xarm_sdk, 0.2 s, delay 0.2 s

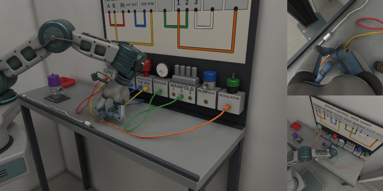R 459 4 23, -37 34 -86, 92 22 -32, 15, tips 0 -13 157, 1 0 151, 0 20 124, -21 0 124. Base. Camera 60 -771 431, 57 74 -36, 78 -63 -5
arm.set_servo_cartesian([459.1, 3.6, 22.7, -159.9, -23.5, 94.9])
arm.set_gripper_position(77)
arm.move_thumb(0.0, -13.2, 157.2)
arm.move_index(0.8, 0.0, 151.1)
arm.move_middle(0.0, 20.4, 124.0)
arm.move_ring(-20.7, 0.0, 124.4)
base.move(0.0, 0.0, 0.0)

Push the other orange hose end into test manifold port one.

arm.set_servo_cartesian([459.1, 3.9, 23.0, -160.1, -23.6, 95.0])
arm.set_gripper_position(2)
arm.move_thumb(0.0, -11.1, 154.3)
arm.move_index(0.8, 0.0, 151.4)
arm.move_middle(0.0, 21.2, 124.7)
arm.move_ring(-20.5, 0.0, 123.9)
